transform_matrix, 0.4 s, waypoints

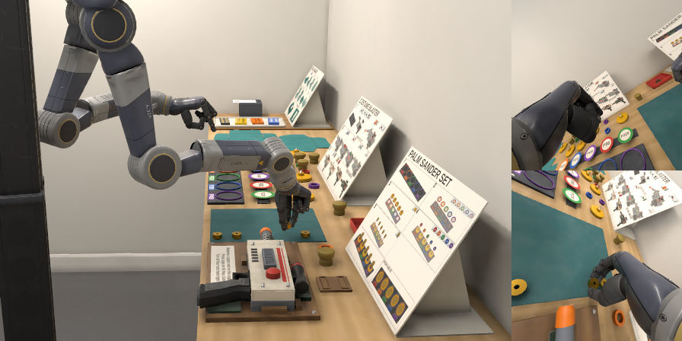R 525 -57 33, 0 0 -100, 69 72 0, 17, tips 15 30 124, 24 63 125, 7 61 125, -9 40 61, -20 39 55. L 411 275 219, 62 -16 -76, -74 20 -65, 0, tips 21 -44 80, 17 -48 125, 6 -44 74, -10 -40 66, -22 -39 59. Base. Camera -35 -1524 614, 30 92 -27, 95 -30 1
right matrix: -0.719 0.695 0.003 0.525 0.695 0.719 -0.003 -0.057 -0.004 0.000 -1.000 0.033; gripper: 0.017; thumb: 0.015 0.030 0.124; index: 0.024 0.063 0.125; middle: 0.007 0.061 0.125; ring: -0.009 0.040 0.061; little: -0.020 0.039 0.055
left matrix: -0.259 -0.737 0.624 0.411 -0.966 0.200 -0.165 0.275 -0.004 -0.645 -0.764 0.219; gripper: 0.000; thumb: 0.021 -0.044 0.080; index: 0.017 -0.048 0.125; middle: 0.006 -0.044 0.074; ring: -0.010 -0.040 0.066; little: -0.022 -0.039 0.059
base: 0.000 0.000 0.000

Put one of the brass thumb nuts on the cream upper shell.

right matrix: -0.811 0.585 -0.001 0.491 0.585 0.811 -0.001 -0.122 0.001 -0.001 -1.000 0.092; gripper: 0.002; thumb: 0.015 0.036 0.122; index: 0.023 0.059 0.124; middle: 0.006 0.058 0.123; ring: -0.009 0.041 0.057; little: -0.021 0.040 0.051
left matrix: -0.259 -0.737 0.624 0.410 -0.966 0.200 -0.164 0.275 -0.004 -0.645 -0.764 0.219; thumb: 0.021 -0.044 0.081; index: 0.017 -0.048 0.124; middle: 0.006 -0.044 0.075; little: -0.022 -0.039 0.060
